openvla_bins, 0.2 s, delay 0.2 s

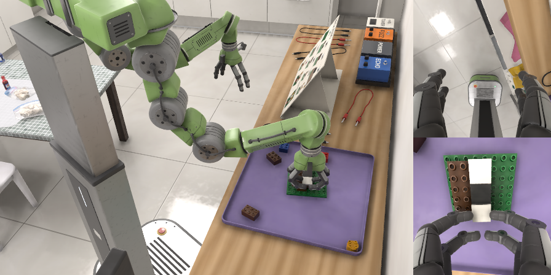R 323 154 1382, 9 77 64, 98 6 -20, 25, tips 19 -21 131, 18 20 131, -18 11 128, -18 -11 127. L 103 -237 1780, 9 77 64, 68 43 -60, 126, tips 18 74 147, 18 -74 147, -18 -74 147, -18 74 147. Base. Camera 1068, -9 -77 -64

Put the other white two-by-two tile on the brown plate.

128 127 127 128 128 128 51 128 123 130 128 136 131 128 129 128 128 127 128 128 128 128 128 128 128 255 128 128 128 128 128 128 128 128 128 128 128 128 128 128 128
